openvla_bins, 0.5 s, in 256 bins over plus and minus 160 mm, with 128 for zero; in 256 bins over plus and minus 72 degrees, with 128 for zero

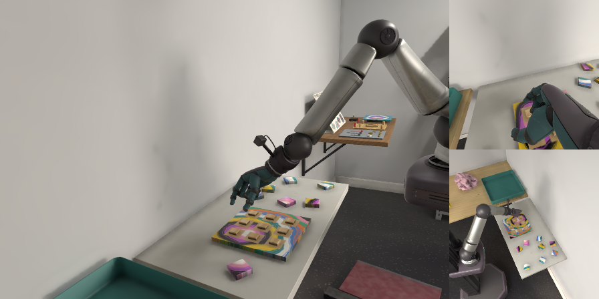R 44 159 908, -45 88 -17, -47 -7 88, 40, tips 15 9 125, 15 84 125, 6 44 74, -10 40 66, -22 39 59. Camera 524, -6 -96 -26

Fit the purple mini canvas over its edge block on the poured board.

128 193 65 134 126 137 105 128 128 128 128 128 128 128 128 128 128 128 128 128 128 128
